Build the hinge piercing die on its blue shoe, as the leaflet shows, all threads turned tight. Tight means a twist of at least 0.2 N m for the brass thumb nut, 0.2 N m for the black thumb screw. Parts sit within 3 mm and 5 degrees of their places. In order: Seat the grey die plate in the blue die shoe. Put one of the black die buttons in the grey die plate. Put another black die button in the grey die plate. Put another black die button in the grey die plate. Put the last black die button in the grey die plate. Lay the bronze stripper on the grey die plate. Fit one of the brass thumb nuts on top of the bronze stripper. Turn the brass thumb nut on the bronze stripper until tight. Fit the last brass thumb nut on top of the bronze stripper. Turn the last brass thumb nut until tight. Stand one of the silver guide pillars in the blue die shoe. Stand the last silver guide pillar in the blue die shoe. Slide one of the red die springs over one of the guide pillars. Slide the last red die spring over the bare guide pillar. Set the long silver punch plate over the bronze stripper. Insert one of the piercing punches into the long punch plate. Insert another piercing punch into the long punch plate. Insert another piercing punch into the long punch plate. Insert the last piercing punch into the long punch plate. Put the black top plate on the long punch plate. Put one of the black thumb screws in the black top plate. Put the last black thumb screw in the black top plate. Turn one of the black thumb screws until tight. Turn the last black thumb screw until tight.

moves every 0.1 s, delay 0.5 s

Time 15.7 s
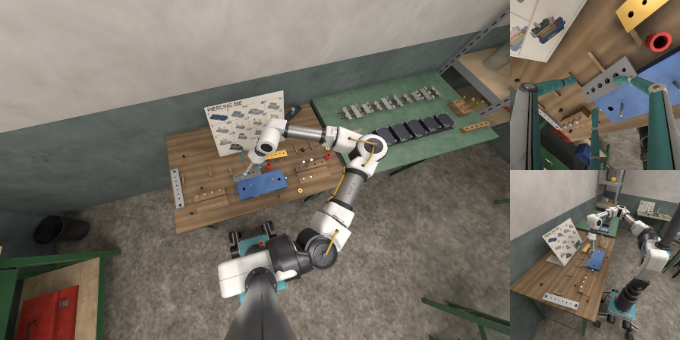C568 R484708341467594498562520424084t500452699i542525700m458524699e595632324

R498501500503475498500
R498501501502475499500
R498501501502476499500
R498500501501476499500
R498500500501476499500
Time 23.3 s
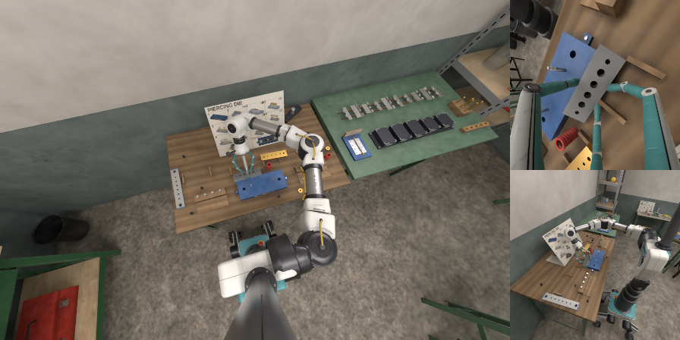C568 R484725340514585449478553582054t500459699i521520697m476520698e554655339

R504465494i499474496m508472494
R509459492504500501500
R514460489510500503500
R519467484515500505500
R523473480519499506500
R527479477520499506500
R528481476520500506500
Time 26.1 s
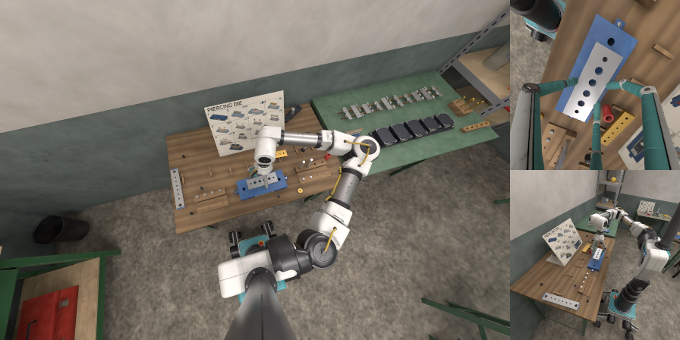C568 R504709326499600499477500597054t500456699i524516698m478518698e593637326

R500498498
hold
hold
hold
hold
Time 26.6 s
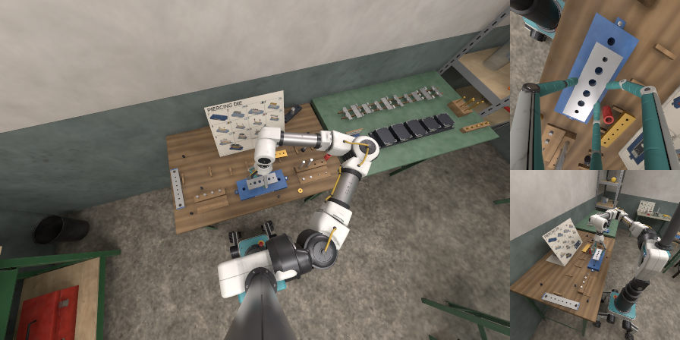C568 R504710327499600499477500597054t500456699i524516698m478518698e593638326

hold
hold
R498495498
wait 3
R500503498
R500511498
R500519498
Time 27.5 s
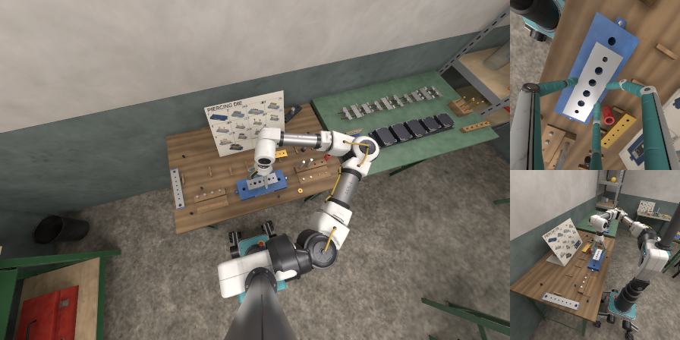C568 R504710326499600499477500597054t500456699i524516698m478518698e593638326

R499522499
R499517498
R499510498
hold
R499501498t500526495i495490498m508486497
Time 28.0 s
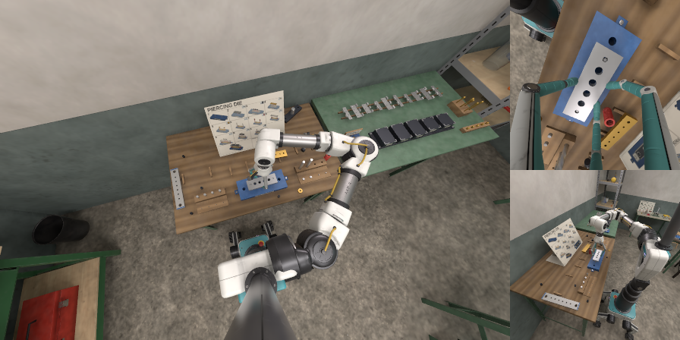C568 R504714326499600499477500597054t500456699i524516698m478518698e593640326

R499499498500500500500t500509499i500494499m501493499
R500499497t500499500i501500500m499500500
Rt500498500i502500500m498500500
Rt500498500i503500500m498500500
Rt500498500m497499500
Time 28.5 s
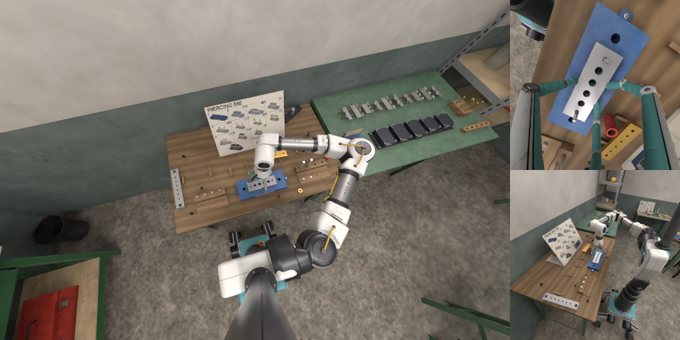C568 R504720326499600499477500597054t500457699i524516698m478518698e593643326

Rt500495500i508502500m492501500
Rt500494500i516505501m483504501
Rt500497500i518505501m481504501
R499498499t500501500i510503501m484502500
R499490499t500504500i501500500m497500500
R498480498t500502500i498500500
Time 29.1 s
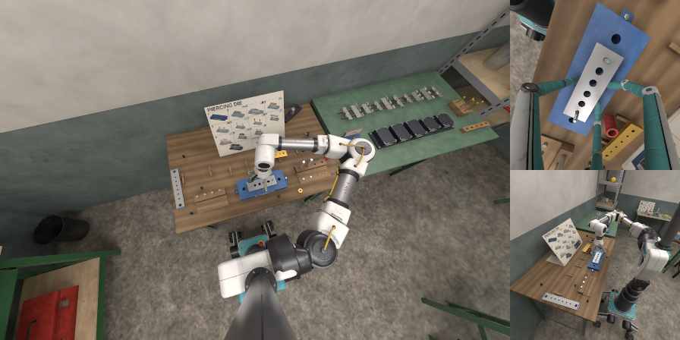C568 R504720326499600499477500597061t500453699i526519698m476521698e593643326

R491466492t500506500i493497500m509497500e495482501
R482456483t500510500i490494500m511494500
R468462472500501500500t500512500i490494500m510494500
R457477462500502500500t500512500i490494500m510494500
R450494457500503499500t500512500i490494500m510494500e441487522
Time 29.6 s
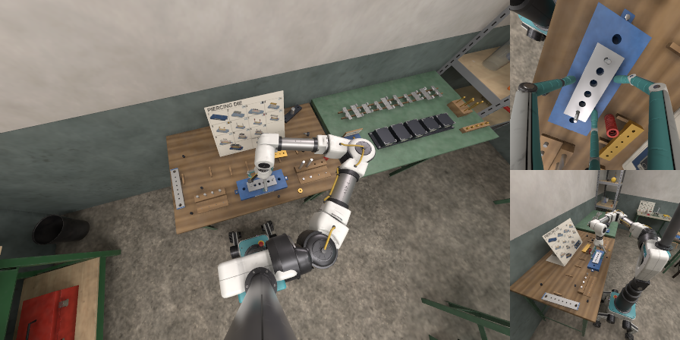C568 R504718326499600499477500597084t500452699i542524699m457524699e593642326

R446504456500503499500t500512500i490494500m510494500
R444509457500503500500t500512500i490494500m510494500
R441511460500503500500t500502500i498499500m502499500
R439511465t500509498i488494497m512494497
R436511470500502501500t500503500i497499500m503499500e425501504
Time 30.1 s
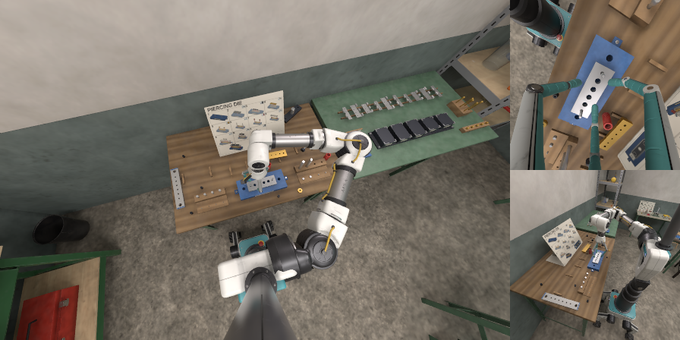C568 R493706317499600499479500598054t500467699i529516699m470517699e578634333

R434511474500503501500i498499501m503498501e429502500
R434511478500503501500t500505499i494496499m506496499e431503495
R433511479500503501500t500500501i501500500m500500501
R433511480
R432511480500502501500t500497501
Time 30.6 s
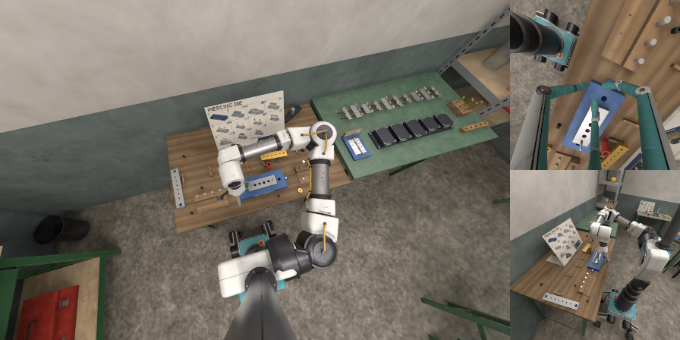C568 R467711301500600500483500598020t500483698i513508698m486509698e546633339

R432511481501503500500t500499500i502501501
R433511481
R434511481501503501500
R443509484
R455507487
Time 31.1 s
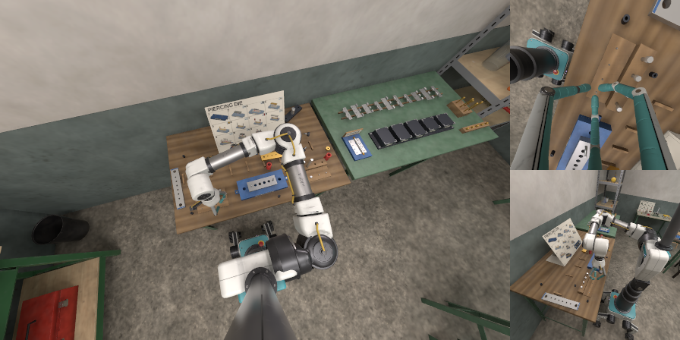C568 R440715292500600499486501599023t500482700i515509699m485509700e516635335

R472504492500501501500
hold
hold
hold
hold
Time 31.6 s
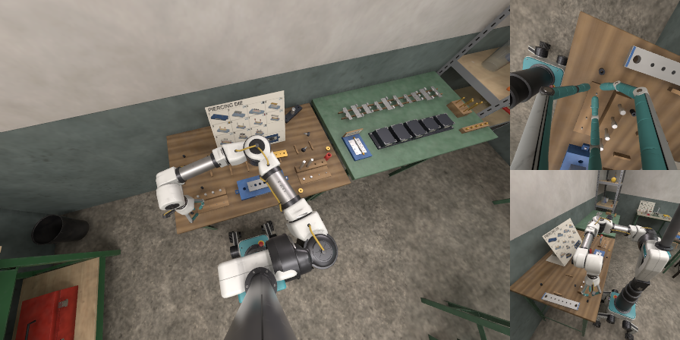C568 R415720286501600500490500599024t500482700i516509700m484509700e494639325

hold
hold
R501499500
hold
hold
